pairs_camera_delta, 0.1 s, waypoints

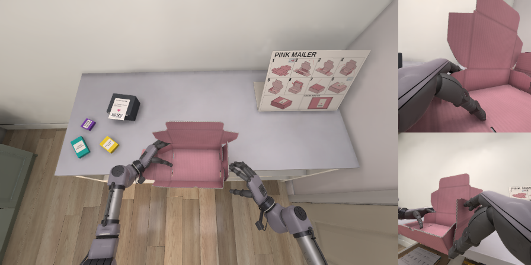R 136 192 709, -76 -16 63, -4 -95 -30, 96, tips 15 -12 123, 26 107 124, 5 106 125, -16 106 122, -40 102 103. L -137 97 818, 81 5 58, -9 99 5, 94, tips 28 8 124, 25 -97 127, 5 -104 125, -16 -103 122, -39 -100 104. Base. Camera 1605, 0 -36 -93

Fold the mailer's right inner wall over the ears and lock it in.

R: position x=-27 y=+7 z=+3 rotation rx=-0.5 ry=-0.5 rz=+0.0 thumb thumb_x=+1 thumb_y=-1 thumb_z=-1 index index_x=+1 index_y=+2 index_z=-1 middle middle_x=+0 middle_y=+0 middle_z=+0 ring ring_x=+0 ring_y=+0 ring_z=+0 little little_x=+0 little_y=+1 little_z=+0 | L: position x=+1 y=+9 z=+9 rotation rx=+1.9 ry=-0.9 rz=+0.8 grip=+2 thumb thumb_x=-23 thumb_y=+4 thumb_z=-3 index index_x=+0 index_y=+3 index_z=+1 middle middle_x=+0 middle_y=+0 middle_z=+0 ring ring_x=+0 ring_y=+0 ring_z=+0 little little_x=+0 little_y=+0 little_z=+0 | base forward=+0 left=+0 turn_left=+0.0
